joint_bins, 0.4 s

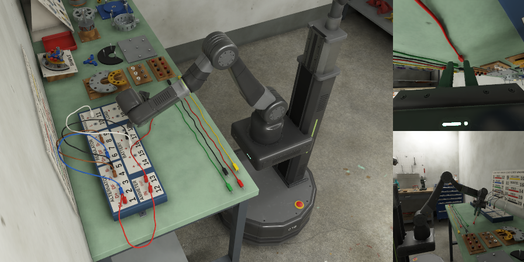R joints 0 42 70 -31 101 -43, 528 -169 53, -49 -51 -70, 72 -69 0, 19. Torso joints 275. Base. Camera 826 958 1146, -27 -62 -74, -91 42 -1

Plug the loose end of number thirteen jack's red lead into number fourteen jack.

136 112 165 110 90 112 44 128 128 128 128
